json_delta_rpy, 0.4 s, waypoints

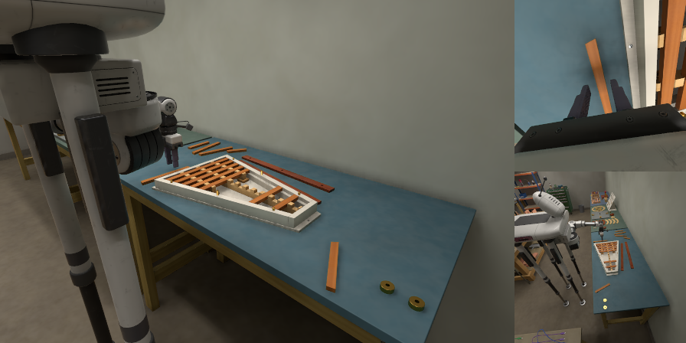R 552 371 49, 0 0 -100, -3 -100 0, 37. Base. Camera -29 -609 468, 68 62 -39, 67 -74 -1

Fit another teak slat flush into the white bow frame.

{"arm": {"position": {"x": 0.6, "y": -0.7, "z": -34.0}}, "base": {"forward": -0.1, "left": 0.1, "turn_left": 0.0}}
